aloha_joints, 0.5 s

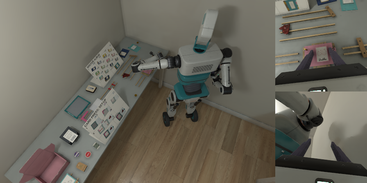R joints -57 -5 12 107 -8 108 -133, 117 -242 250, 41 18 89, 60 -79 -12, 90. L joints 38 72 -68 136 -148 95 115, 355 374 47, 32 39 -86, 78 -63 0, 69. Torso joints 385. Base. Camera -860 602 1487, 53 -3 -85, -15 -99 -6
[0.662, 1.257, -1.187, 2.378, -2.583, 1.649, 2.016, 0.54, -0.995, -0.086, 0.218, 1.871, -0.136, 1.877, -2.319, 0.70, 0.385, 0.000, 0.000, 0.000]

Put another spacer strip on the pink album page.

[0.736, 1.316, -1.139, 2.455, -2.569, 1.541, 1.696, 0.74, -0.995, -0.086, 0.218, 1.871, -0.136, 1.877, -2.319, 0.70, 0.385, 0.000, 0.000, 0.000]
